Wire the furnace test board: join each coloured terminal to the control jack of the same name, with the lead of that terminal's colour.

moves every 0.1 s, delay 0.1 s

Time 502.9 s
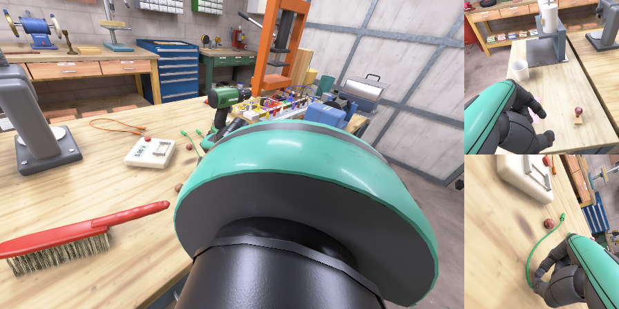C536 R499599375519594528425496566000t515539623i516556624m507544568r490540561l479540555e578574303 L389532182527588540583500444010t515471624i515435626m507457574r490460566l478461559e462521107 E426534

R506502494496499503500i500501501m500500502r500501501e500506488
R503502498r500500502l500500502
Rt500497501m500500502
Rm500500502r500500502l500500502
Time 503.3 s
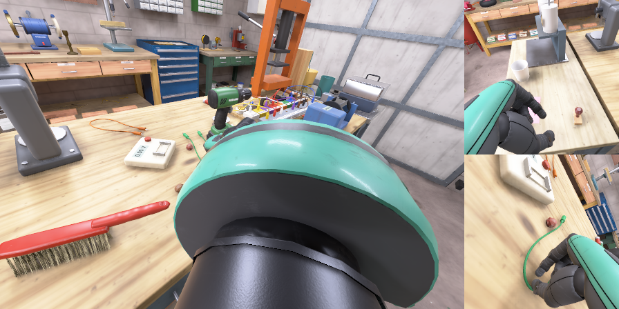C536 R500599374516595526424495565000t515538624i516558626m507544570r490541562l479540556e578576300 L389533182527588540583500444010t515471624i515435626m507457574r490460566l478461559e462521107 E426534

R502503499499500500500
R504503497496500502500l500499501
R506502494494499504500m500500501r500500501
R507502492492499506500
R507502492491499507500
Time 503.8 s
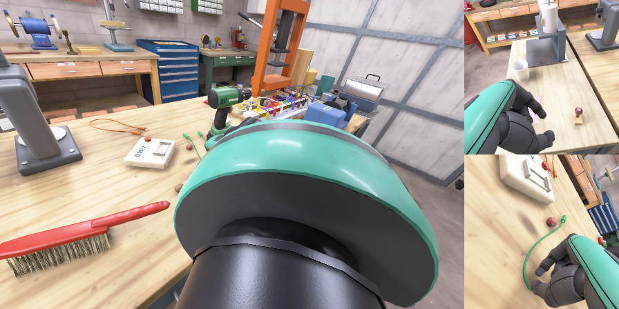C536 R501599372513597522424495565000t514537624i516559626m507544572r491541564l479539558e578576298 L389532182527588540583500444010t515471624i515435626m507457574r490460566l478461559e462521107 E426534

R508502491491499507500
R508502491491499506500l500500501
R509502491491499506500
R510502491491499507500
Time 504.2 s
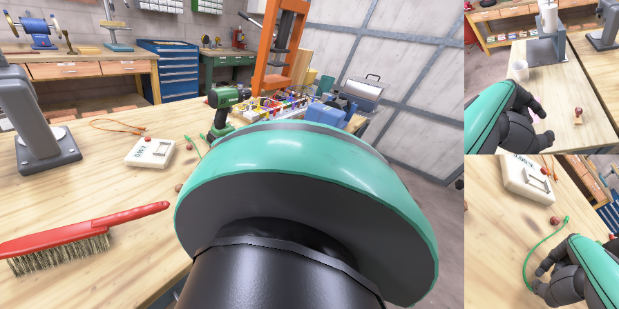C536 R503599368502600509423496564000t514538624i516558626m507544572r491541565l478539559e579577292 L389532182527588540583500444010t515471624i515435626m507457574r490460566l478461559e462521107 E426534

R513502490491499507500m500500501
R515502489491499507500
R516502488490499507500
R518502488490500507500
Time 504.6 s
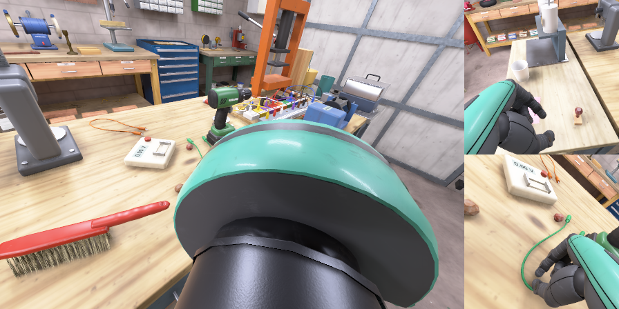C536 R508599363491600496423495563000t515538623i516557625m507544573r490541565l478539559e579577286 L389532182527588540583500444010t515471624i515435626m507457574r490460566l478461559e462521107 E426534

R523502489492501506500
R528502489493501505500
R532502492496502503500t500493502i499504500m499500501r500500501
R533502495499504500500t499492502
